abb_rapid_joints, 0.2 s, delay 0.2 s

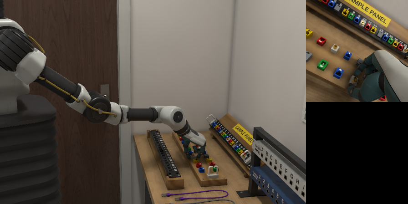R joints 45 -6 35 -15 -43 33, 678 -165 42, 5 17 -98, 94 -33 0, 15, tips 15 25 124, 15 68 125, 6 44 75, -10 40 66, -21 39 60. Torso joints 444. Base. Camera -139 -1315 677, 46 84 -28, 88 -47 1
MoveAbsJ [44.7,-6.4,35.3,-14.8,-43.1,32.9], vmax, fine, tool0;
g_MoveTo 15.4;
Set_thumb [15.1,25.5,124.4];
Set_index [14.9,68.2,125.4];
Set_middle [6.1,43.7,74.5];
Set_ring [-10.0,40.0,66.1];
Set_little [-21.4,39.1,59.8];
Set_torso [443.7];
Set_base [0.0,0.0,0.0];

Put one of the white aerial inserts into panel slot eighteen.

MoveAbsJ [44.8,-6.3,35.1,-14.9,-42.8,32.9], vmax, fine, tool0;
g_MoveTo 7.7;
Set_thumb [15.1,30.5,124.4];
Set_index [14.9,63.2,125.4];
Set_middle [6.0,43.7,74.6];
Set_ring [-10.1,40.1,66.6];
Set_little [-21.0,39.1,60.3];
